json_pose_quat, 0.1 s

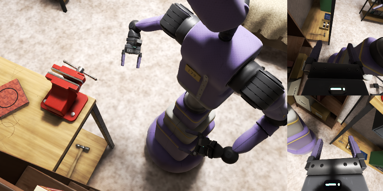R 107 -336 825, 68 55 -48, 74 -52 43, 68. L 181 94 841, 36 -86 -36, -91 -40 5, 68. Camera 475 165 1819, -28 -31 -91, -75 67 0
{"right": {"position": [0.107, -0.336, 0.825], "rotation": [0.045, -0.711, -0.486, -0.506], "gripper": 0.068}, "left": {"position": [0.181, 0.094, 0.841], "rotation": [0.327, 0.698, -0.439, 0.461], "gripper": 0.068}}

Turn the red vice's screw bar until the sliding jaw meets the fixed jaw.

{"right": {"position": [0.106, -0.336, 0.803]}, "left": {"position": [0.181, 0.094, 0.820]}}
